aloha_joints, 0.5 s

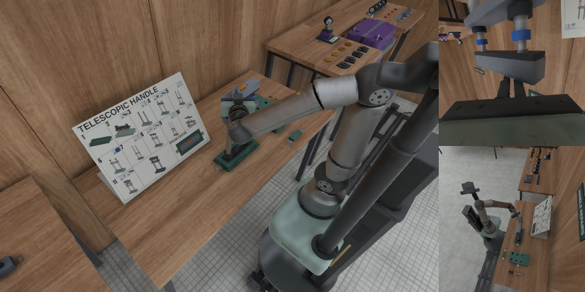R joints -4 -3 34 131 -91 81 -51, 455 44 1063, 71 -70 -7, 71 71 0, 8. Torso joints 344. Base. Camera -45 653 1633, 46 -49 -74, -72 -69 0
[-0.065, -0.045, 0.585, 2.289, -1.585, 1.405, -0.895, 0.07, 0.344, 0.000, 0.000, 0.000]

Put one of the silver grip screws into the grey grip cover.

[-0.064, -0.044, 0.583, 2.289, -1.588, 1.404, -0.894, 0.21, 0.344, 0.000, 0.000, 0.000]
